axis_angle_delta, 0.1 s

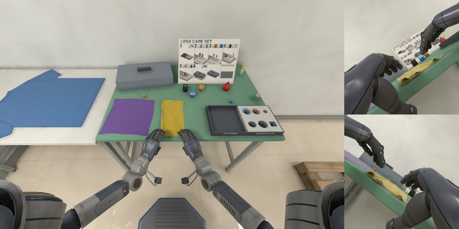R 444 -54 845, 74 34 -59, 53 26 81, 86, tips 15 -4 125, 21 97 125, 4 97 125, -13 97 122, -28 98 106. L 444 59 847, 74 -34 -59, -53 25 -81, 85, tips 15 3 124, 21 -96 125, 4 -97 125, -13 -98 122, -27 -95 107. Base. Head 0 52. Camera 107 0 1498, 62 0 -78, 0 -100 0

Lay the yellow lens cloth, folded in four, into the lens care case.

right position: 0.9 0.0 -1.6; rotation: 0.47 -0.88 0.00 1.1; gripper: 8.6; thumb: 0.0 0.0 0.0; middle: 0.0 0.0 0.0; ring: 0.0 0.0 0.0; little: 0.0 0.1 0.0
left position: 1.0 -0.1 -1.6; rotation: -0.38 -0.87 -0.31 0.7; thumb: 0.0 0.0 0.0; middle: 0.0 -0.1 0.0; ring: 0.0 0.0 0.0; little: 0.0 -0.3 -0.2
base: 0.0 0.0 0.0
head: 0.1 -0.1
